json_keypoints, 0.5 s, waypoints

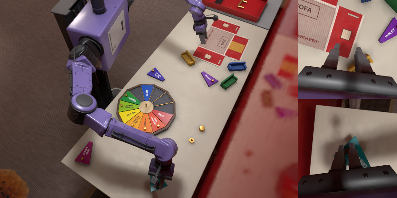R 535 -605 98, 3 -43 -90, -100 -7 0, 12. L 570 299 137, 40 -2 -92, -6 -100 0, 38. Base. Camera 546 -784 1029, -16 52 -84, 95 30 0
{"right": {"points": [531.0, -554.0, 206.6, 551.1, -604.3, 98.3, 518.7, -606.5, 98.1]}, "left": {"points": [522.8, 301.5, 247.1, 568.5, 269.9, 136.8, 572.0, 328.3, 137.0]}, "base": [0.0, 0.0, 0.000]}

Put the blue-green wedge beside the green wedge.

{"right": {"points": [496.7, -504.9, 237.7, 538.6, -536.9, 129.4, 523.2, -550.4, 129.3]}, "left": {"points": [596.0, 286.2, 230.6, 628.8, 236.1, 122.6, 656.0, 287.8, 122.6]}, "base": [0.1, 0.0, 0.000]}
